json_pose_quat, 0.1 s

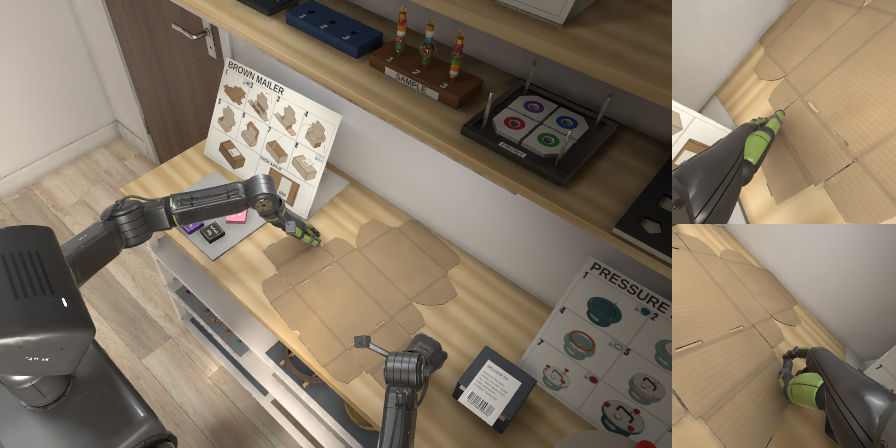R 568 -235 806, 4 1 -100, 98 18 4, 0, tips 33 78 95, 28 110 121, 5 41 64, -10 38 59, -22 37 54. L 577 192 825, -33 6 -94, -93 16 34, 28, tips 56 -104 75, 26 -140 102, 4 -154 101, -18 -145 97, -40 -123 85. Base. Camera 73 -474 1876, 47 46 -75, 70 -72 0
{"right": {"position": [0.568, -0.235, 0.806], "rotation": [0.012, 0.639, 0.769, 0.015], "gripper": 0.000, "thumb": [0.033, 0.078, 0.095], "index": [0.028, 0.110, 0.121], "middle": [0.005, 0.041, 0.064], "ring": [-0.010, 0.038, 0.059], "little": [-0.022, 0.037, 0.054]}, "left": {"position": [0.577, 0.192, 0.825], "rotation": [0.109, 0.633, -0.755, -0.131], "gripper": 0.028, "thumb": [0.056, -0.104, 0.075], "index": [0.026, -0.140, 0.102], "middle": [0.004, -0.154, 0.101], "ring": [-0.018, -0.145, 0.097], "little": [-0.040, -0.123, 0.085]}, "base": [0.000, 0.000, 0.000]}

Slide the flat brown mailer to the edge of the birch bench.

{"right": {"position": [0.562, -0.235, 0.804], "rotation": [0.011, 0.639, 0.769, 0.014], "index": [0.029, 0.110, 0.121]}, "left": {"position": [0.567, 0.193, 0.823], "rotation": [0.113, 0.634, -0.753, -0.135], "gripper": 0.027, "thumb": [0.055, -0.104, 0.075], "index": [0.027, -0.142, 0.098], "middle": [0.004, -0.151, 0.104], "little": [-0.039, -0.122, 0.086]}}
